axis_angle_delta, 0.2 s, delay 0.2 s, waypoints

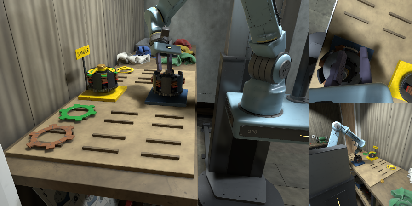R 187 -386 145, 58 16 -80, 50 -84 20, 28. Base. Camera 919 -283 343, -90 -15 -41, -17 99 0

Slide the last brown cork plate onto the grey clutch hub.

position: 3.7 -3.3 -0.6; rotation: -0.40 0.11 0.91 17.7
base: -0.1 0.0 0.0
